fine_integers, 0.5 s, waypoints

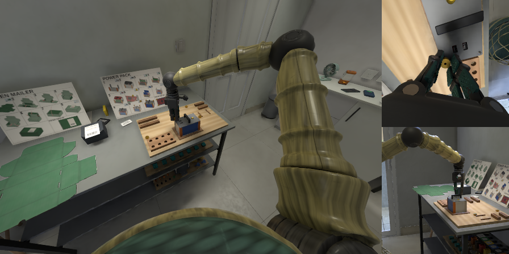R 771 -106 125, 0 0 -100, -94 35 0, 19. Camera 130 -24 619, 71 -21 -67, -28 -96 0
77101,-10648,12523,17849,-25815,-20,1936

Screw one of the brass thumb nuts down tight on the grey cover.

77098,-10655,12589,17975,-25731,-34,3234
